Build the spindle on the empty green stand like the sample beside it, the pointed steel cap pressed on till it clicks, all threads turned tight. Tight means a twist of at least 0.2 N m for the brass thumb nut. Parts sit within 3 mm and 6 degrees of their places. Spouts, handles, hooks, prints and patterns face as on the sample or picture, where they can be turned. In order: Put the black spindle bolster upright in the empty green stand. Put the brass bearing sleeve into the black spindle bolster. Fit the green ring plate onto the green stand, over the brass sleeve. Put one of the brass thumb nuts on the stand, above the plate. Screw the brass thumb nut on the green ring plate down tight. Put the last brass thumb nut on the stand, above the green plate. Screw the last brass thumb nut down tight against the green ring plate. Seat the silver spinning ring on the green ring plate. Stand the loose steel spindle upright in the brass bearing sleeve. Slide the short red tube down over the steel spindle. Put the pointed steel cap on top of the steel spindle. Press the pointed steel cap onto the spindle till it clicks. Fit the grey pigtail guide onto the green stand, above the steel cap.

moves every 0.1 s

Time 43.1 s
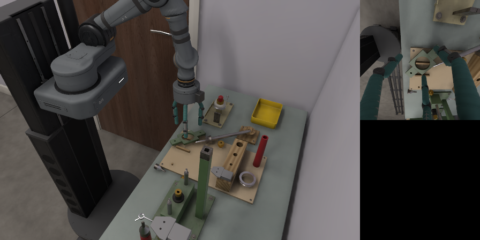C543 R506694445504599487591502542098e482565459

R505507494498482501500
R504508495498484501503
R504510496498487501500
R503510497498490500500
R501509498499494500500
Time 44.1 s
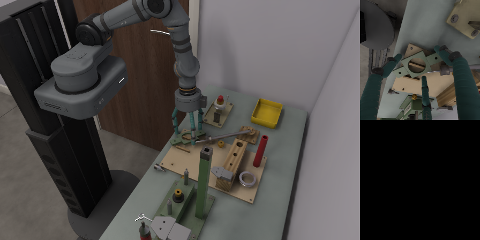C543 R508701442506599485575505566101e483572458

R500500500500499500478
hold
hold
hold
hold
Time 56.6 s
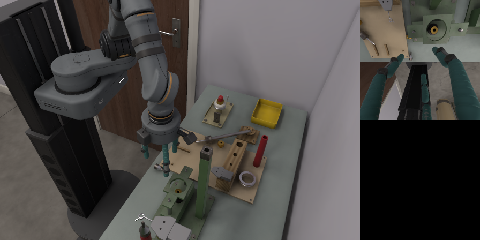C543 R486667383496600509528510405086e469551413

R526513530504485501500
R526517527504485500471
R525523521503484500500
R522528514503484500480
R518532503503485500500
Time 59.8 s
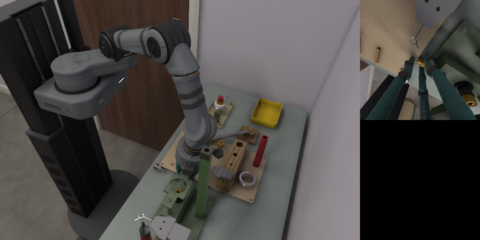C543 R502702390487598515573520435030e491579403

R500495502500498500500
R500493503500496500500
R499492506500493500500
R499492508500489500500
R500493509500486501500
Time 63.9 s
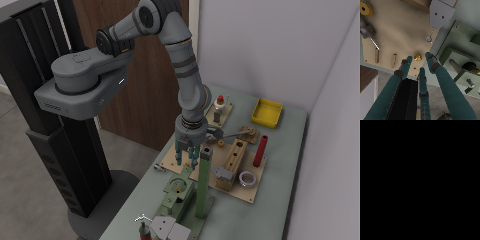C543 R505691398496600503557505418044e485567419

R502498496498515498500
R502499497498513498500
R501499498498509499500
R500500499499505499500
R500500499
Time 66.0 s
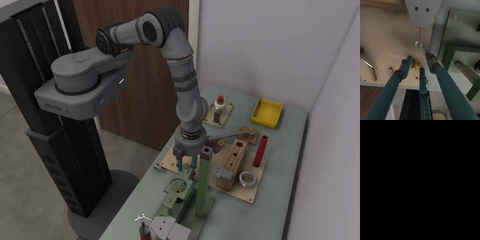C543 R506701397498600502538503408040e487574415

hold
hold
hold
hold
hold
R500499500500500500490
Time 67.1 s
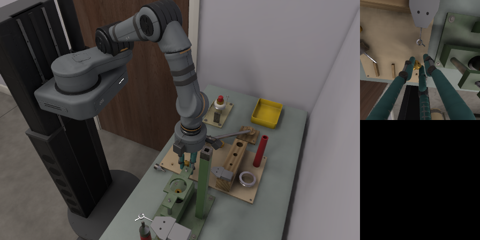C543 R506695397498600503541503409028e485571417

R500476499503491498500
R500476499504488497500
R499476498506486497500
R498476497506484496500
R499477496506484494500
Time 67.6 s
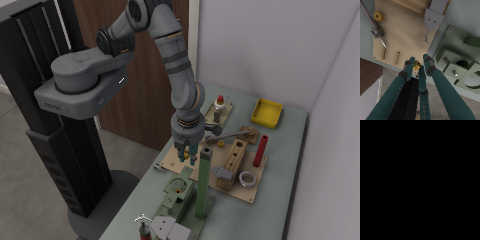C543 R505682396503599512564507423028e480562416

R498478495506485493500
R497478493507485492500
R496479491507485490500
R496480489506486488500
R496481488505488487500
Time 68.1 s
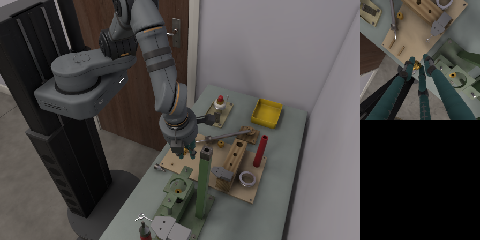C543 R504670391516595525582501443028e472557409

R495482487504489486500
R494484485504490485500
R494486484503491484500
R494488483502492483500
R494489483501492483500
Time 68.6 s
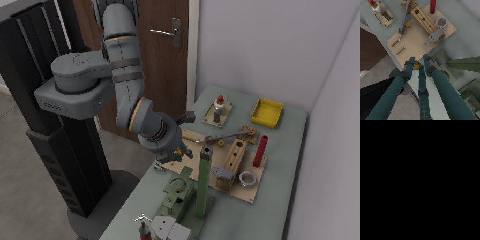C543 R501662382538585535588478457028e463557399

R494491484500493483500
R494493484500495483500
R494494483499496482500
R494495483498497482500
R494496483496497482500
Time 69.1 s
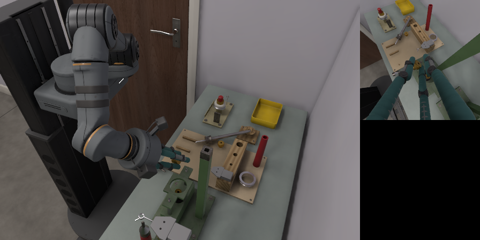C543 R498658373561569538579449465028e452562386

R494497483495498482500
R494498484495499482500
R495498484495500482500e479523483
R495499485494501483500
R495500486493502483500
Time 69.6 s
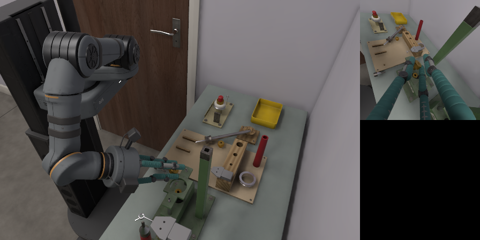C543 R495657364581548533557423472028e441573376

R494501485492502483500
R494502484492503484500
R495502485492504484500
R495503486491504485500
R495504487491505485500
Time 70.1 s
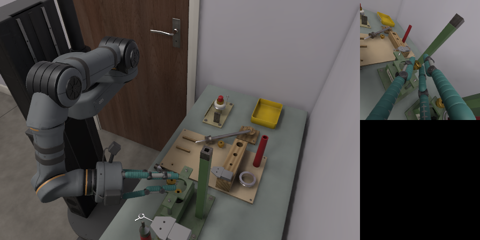C543 R492658356594525522529406483028e431586368

R495505487491506486500
R495506488490507487500
R496507490490506488500
R498506493492505490500
R498505495494504492500
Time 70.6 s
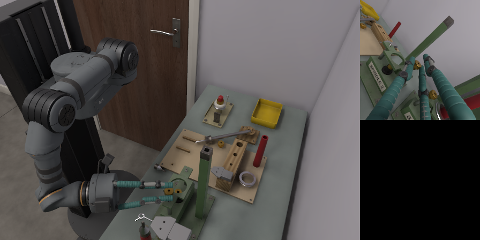C543 R490662351600504509504400497028e424602365

R499503497
R500501499499501499500
hold
hold
hold
hold
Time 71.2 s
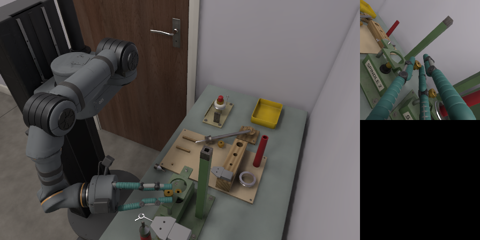C543 R490662350600502507502400499028e424605365

R500502500
R500505501
R501507501501500500500
R501507500
R500507499
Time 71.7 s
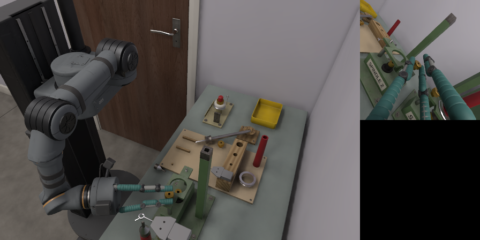C543 R491665351600502507502400498028e424607364

R499507500
R500506500
R500505500
R500503500
hold
hold
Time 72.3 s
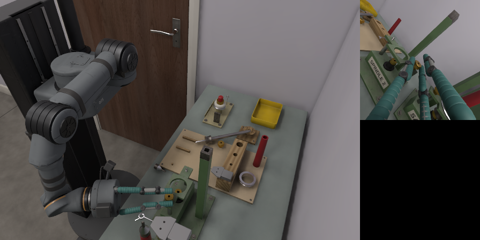C543 R490667351600502507502400498028e423610364

R500501500500500500513
hold
hold
hold
hold
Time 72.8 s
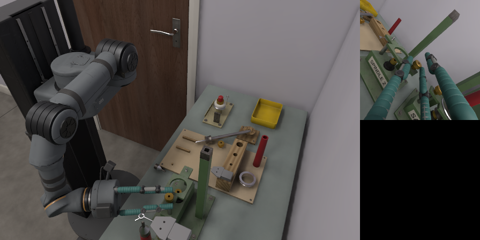C543 R490668351600502507502400498041e423610364

hold
R495499500
R490498500
R487497499499499502500
R487497499497497503500
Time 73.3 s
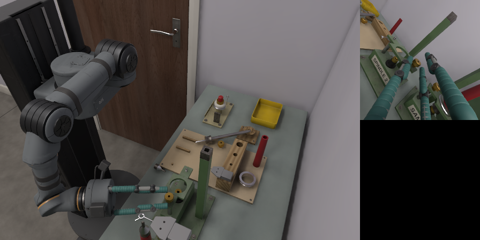C543 R486667350600504508504400499041e421609364

R489496500495495506500
R492496500494494508500
R497496502492492510500
R501496502491491512500
R504496502490491513500
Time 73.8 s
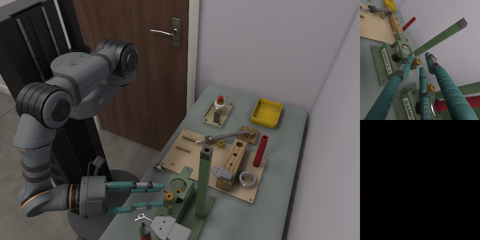C543 R483665350595523520521403515041e423598364

R504497501490491512500
R503497501490491512500
R503497501490491512500
R504496501491491512500e519479511
R504496501491491513497e520481512
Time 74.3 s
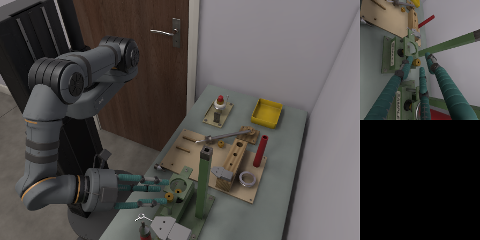C543 R485663351583549529537415538041e433584369

R503497501490491513500
R503497500490491512500
R503497500490491512500
R503497500490490513500
R504497501490490513500
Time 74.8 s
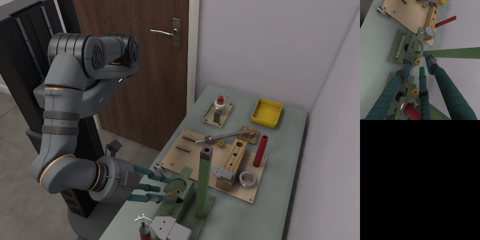C543 R487661351562572530546435561038e443574376

R504497500490491512500
R504497500491491512500
R504497500491491512500
R504498500490491513500
R504498500490491513500
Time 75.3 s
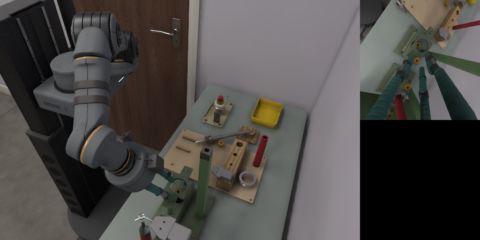C543 R489660351539589523546459579038e454566385

R504498500490491512500
R504499499490491512500
R503501499490491513500
R503503499490491513500
R502505499491491512500e516501517
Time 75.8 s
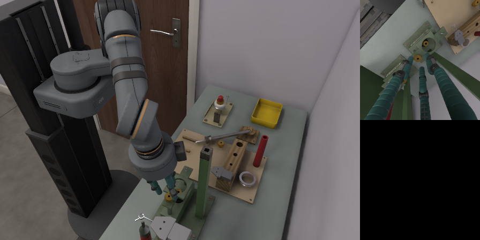C543 R491660351514599510538486592038e464562394

R501505499491492511500
R500504499492493510500
R501503500494494508500
R500503500
hold
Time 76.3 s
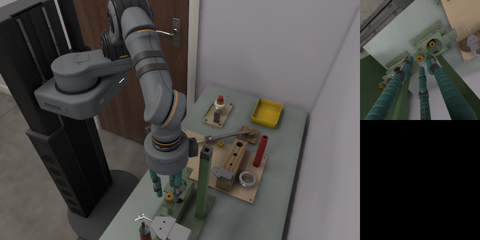C543 R491662350500600500529500596038e470563400

hold
hold
R500504500
R500509500
R500512500
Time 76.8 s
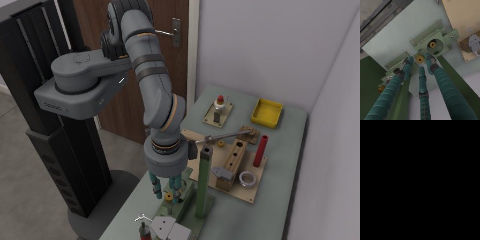C543 R491665350500600500529500596038e470564399

R501513500
R501512500
R500510500
R500506500
R500502500
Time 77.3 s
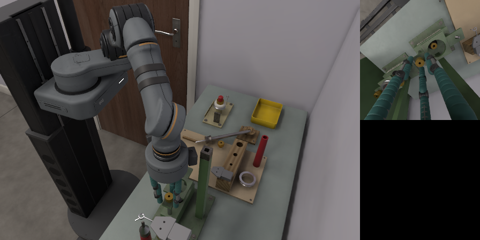C543 R491670350500600500529500596038e471567398

hold
hold
R500500500500498500493
R500500500500493500500
R500500500500477500500
R500500500500460500500
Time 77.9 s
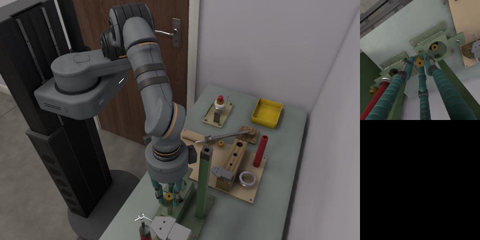C543 R491670350500600500513500599031e471566397

R500500500500453501500
R500500500499452501500
R500500500499451500500e500499501
R500500500500451500500
R500500500500451500500
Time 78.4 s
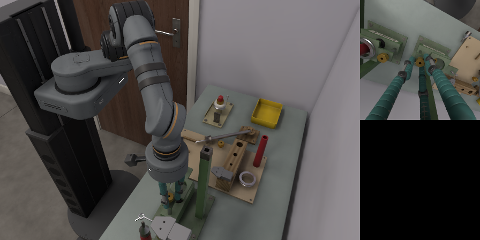C543 R491670350500600500429500571031e471565397

R500500500500454500500
R500500500500465501500
R500500500500478501484
R500500500500492500500
R499500500500505500500e499503502
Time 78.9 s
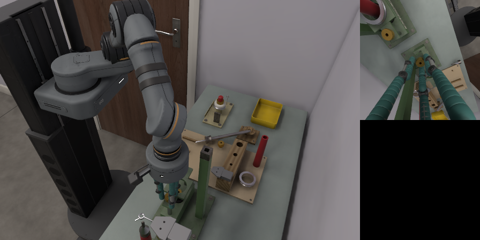C543 R491670350500600500403500524027e471563396

R500499500500526500500e499504504
R501499499500545499500
R501499499500553499500
R501499499500554500500
R501499499500554500500
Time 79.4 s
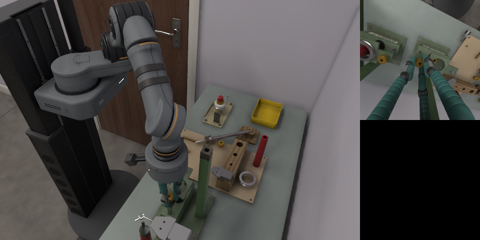C543 R491670350499600500446499584023e471565397

R501499499500555499500e499504503
R501499499500555499500
R501499499500554499500
R501499499500554499500
R501499499500554500500
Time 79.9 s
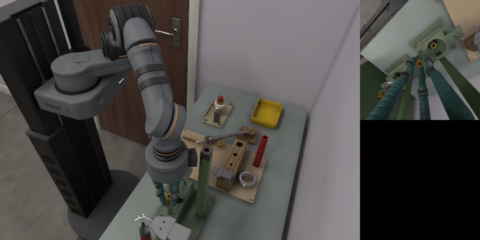C543 R491670350500600501545500589023e471567398

R501499499500554500500
R501499499499554499500
R501499499499554499500e497506504
R500499499500552499500
R500499499499539500500
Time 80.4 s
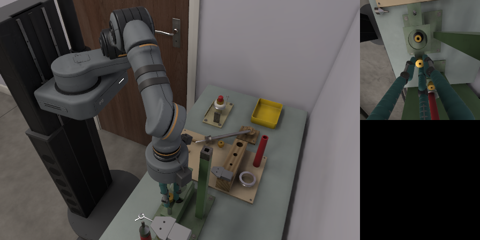C543 R491670350500600501600500509023e470569399

R500499499499524500510
R500499499500510500508
R500499499500496500500
R500501500500474500500
R500501501500456500500e500498500
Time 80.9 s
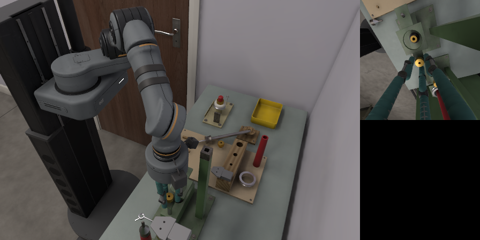C543 R491670350500600500600500505031e470569399

R500500501500448500500
R500500500500446500500
R500500500500446500500e500499498
R500500500500446500500
R500500501500446500500
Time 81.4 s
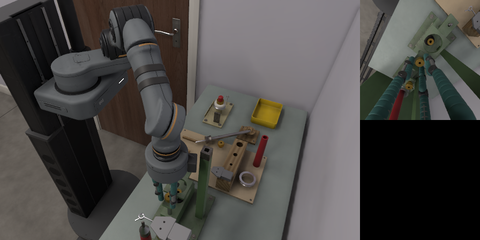C543 R491670350500600500549500587031e470567398

R500500500500446501500
R500500499500446501500
R500500500500446500500e500499500
R500500500500446500500
R500500501500447500500
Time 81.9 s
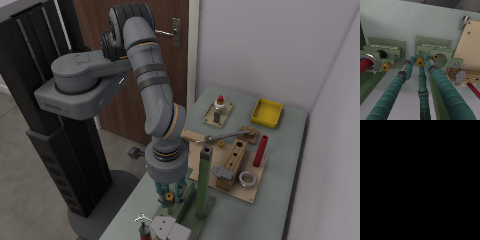C543 R491670350500600500451500587031e471566397

R500500500500446500500
R500500499500448500500
R500500500500461500500
R500500500500476500483
hold
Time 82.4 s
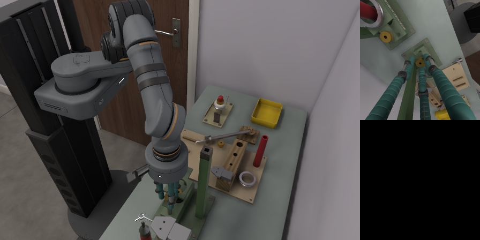C543 R491670350500600500403500525029e471564396

R500500500500504500500
R501500500499526500500
R501500499499545500500e500505504
R501500499500553500500
R501500499500555499500
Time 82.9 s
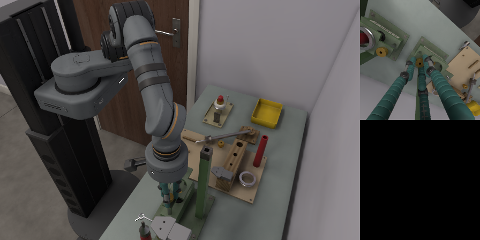C543 R491670350499600500430500571023e471565397

R501500499500555499500
R501500499500555499500e499505503
R501500499500555499500
R501500499500555499500
R501499499500555499500
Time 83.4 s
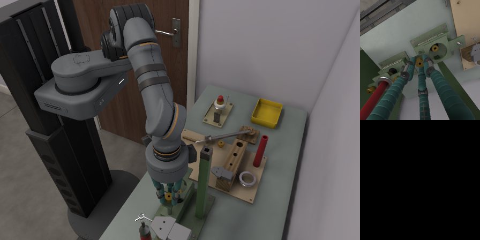C543 R491670350499600500526500597023e471567398

R501499499500554499500
R501499499500554499500
R500499499499554499500
R500499499499554499500
R500499499500551499500
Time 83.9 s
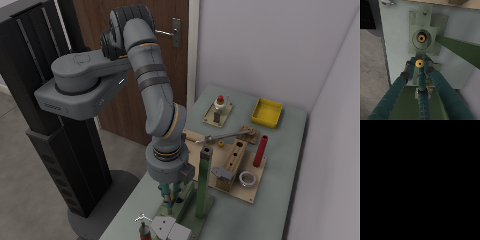C543 R491670350500600500596500528023e471568398

R500499499500539499500
R500499499499525500500e498507504
R500499499500512500500
hold
hold
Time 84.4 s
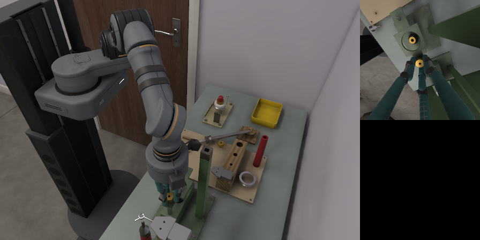C543 R491670350500600501599501486023e470570399

R500499499499498500510
R500499499499492500508
R500499499500474500500
R500501501501455500500
R500501501500447500500
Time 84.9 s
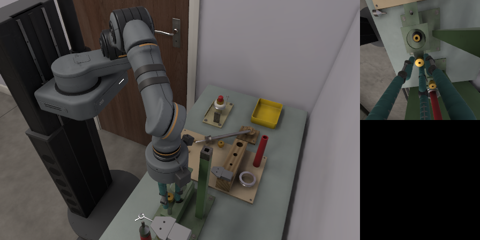C543 R491670350500600500597500524031e470569399

R500500501500446500500
R500500500500446500500
R500501500500446500500
R500500500500446500500e501500499
R500499500500446501500
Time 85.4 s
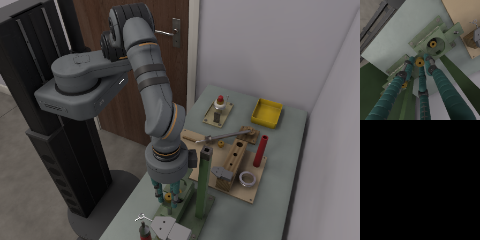C543 R491670350500600500530500595031e471567398

R500500501500446501500
R500501500500446500500
R500500500500446500500
R500500500500446500500e501500499
R500500500500446500500
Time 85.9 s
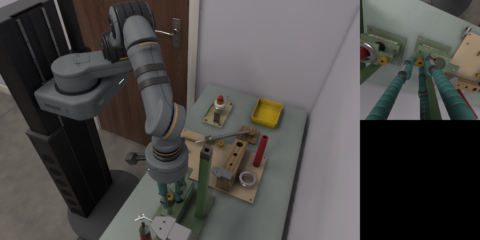C543 R491670350500600500434500575031e471565397

R500500500500449500500
R500500500500461500500
R500500500500476500484
R500500500
R500500500499504500500
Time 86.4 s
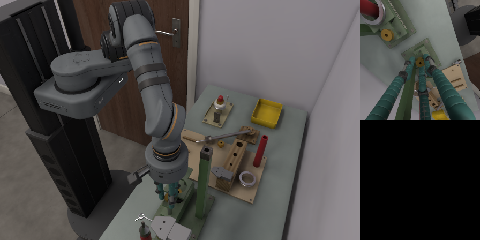C543 R491670350500600501403500524027e471564396

R500500500500525500500
R501500499500545500500
R501500499500553500500e500506503
R501500499500554500500
R501500499500555500500
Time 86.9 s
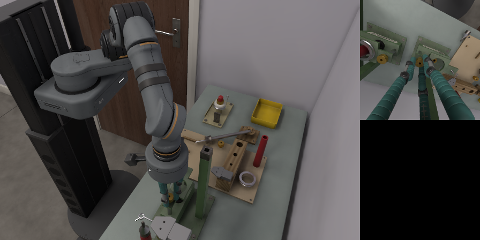C543 R491670350500600500447499585023e471566397

R501500499500554499500
R500500499500554499500
R500500499500554500500
R500500499500554500500
R500500499500554499500
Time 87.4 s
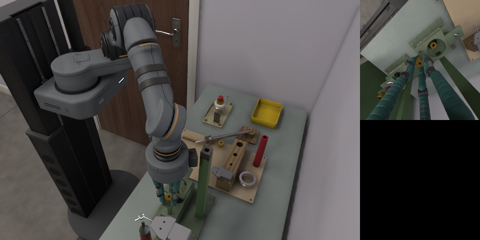C543 R491670350500600500545500589023e471567397

R500500499500554500500
R500500499500554500500
R500500500499554499500
R500500500499552500500e497510506
R500500500500539500500
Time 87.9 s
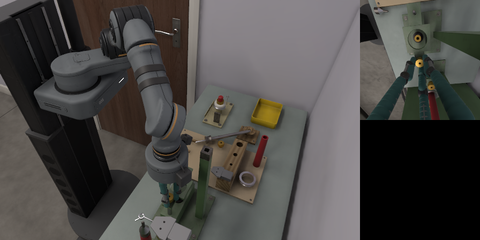C543 R491670350500600500600500509023e470569399

R500500500500524500510
R500500500500510500508
R500500500500496500500
R500500500500474500500
R501500500500456500500
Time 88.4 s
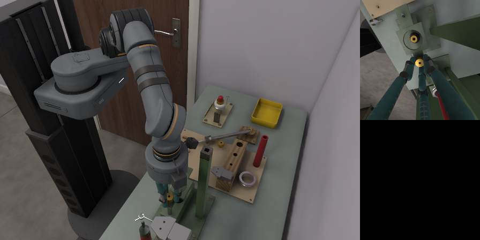C543 R491670350500600500600500505029e470569399

R501500500500448500500
R500500500500446500500
R499500500500446500500e499499500
R500500500500446500500
R500500501500446500500
